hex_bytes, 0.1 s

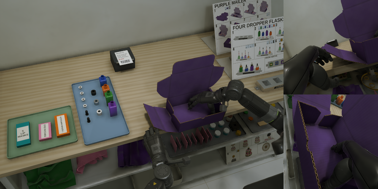R 311 1023 839, -3 100 2, -90 -4 43, 96, tips 16 -13 122, 21 106 124, 4 107 125, -12 106 121, -28 104 102. L 92 1011 670, 10 70 71, 38 63 -68, 52, tips 16 -16 124, 21 -81 126, 4 -85 125, -12 -83 122, -27 -85 110. Base. Camera 1838, 1 73 68, 100 -2 0

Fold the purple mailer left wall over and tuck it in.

80080080080080080011C80080080080080080080080080080080080080080080087678E7D075D7DE897DF57F28B08217FF7B18068007E4805800800800800800800800800800
